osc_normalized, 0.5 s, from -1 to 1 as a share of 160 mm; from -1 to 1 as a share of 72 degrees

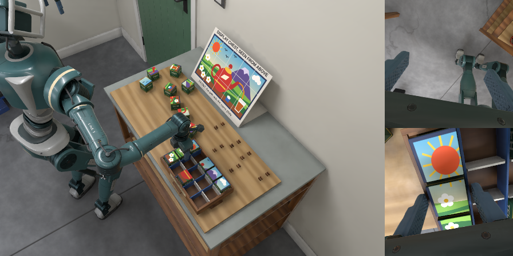R 221 -599 870, -1 0 -100, -35 -94 0, 64. L 414 358 1104, 0 0 -100, 0 -100 0, 110. Base. Camera -322 -1050 2011, 48 35 -81, 59 -81 0

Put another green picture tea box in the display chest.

[0.020, 0.017, 0.194, -0.001, -0.001, 0.010, -0.16, 0.000, 0.000, 0.000, 0.000, 0.000, 0.000, -1.00, 0.000, 0.000, 0.000]
